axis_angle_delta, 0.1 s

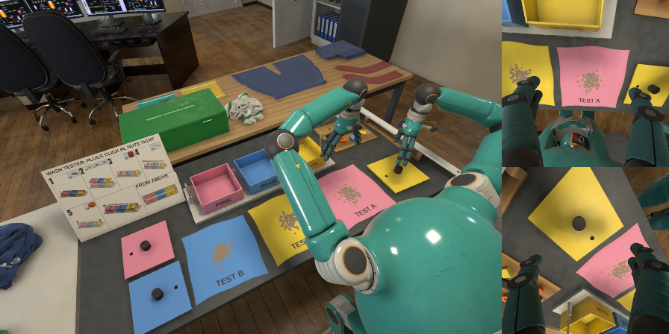R 376 -289 137, -1 11 -99, -77 64 8, 126, tips 0 -75 146, 12 74 147, -12 74 147. L 437 -48 208, 0 0 -100, 0 -100 0, 126, tips 0 75 145, 12 -74 147, -12 -74 147. Base. Camera -79 500 850, 66 -24 -71, -42 -90 -9

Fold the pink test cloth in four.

right position: 0.1 1.0 0.2; rotation: -0.17 -0.07 0.98 4.0
left position: 0.0 0.0 0.0
